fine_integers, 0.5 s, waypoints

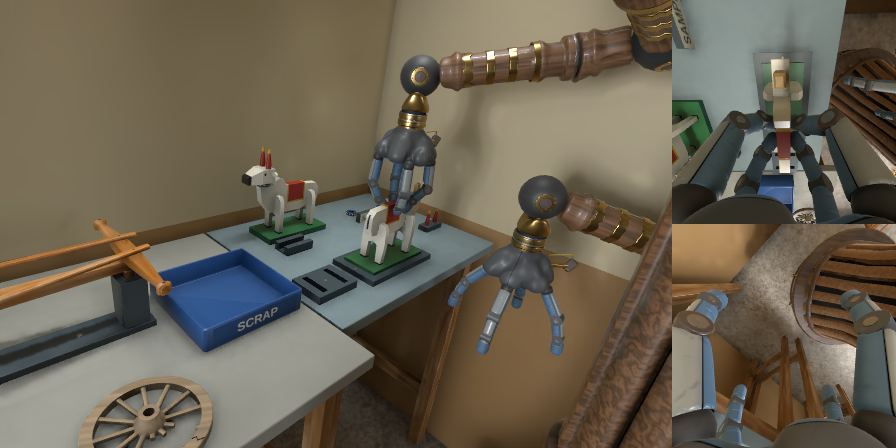R 339 58 787, 0 -1 -100, -79 62 0, 195, tips 0 -110 179, 109 0 179, 0 109 179, -109 0 179. L 499 297 965, 0 1 -100, 1 -100 -1, 22, tips 0 21 178, 20 -3 177, 2 -21 177, -19 3 177. Base. Camera -377 456 1273, 92 -3 -39, 2 -99 11
33908,5777,78692,13713,-28246,84,19540,0,-10961,17892,10937,2,17899,2,10940,17898,-10939,2,17899,49934,29708,96478,-31326,-108,4,2203,0,2063,17767,2026,-338,17722,167,-2100,17698,-1915,262,17651,0,0,0

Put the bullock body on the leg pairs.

33895,5766,78696,13709,-28236,93,19540,0,-10955,17894,10935,2,17900,3,10935,17900,-10935,2,17900,49892,29768,95188,-31323,-119,-8,714,200,761,16983,342,1043,16725,-1051,-494,16789,-680,-973,16939,-6,7,-2
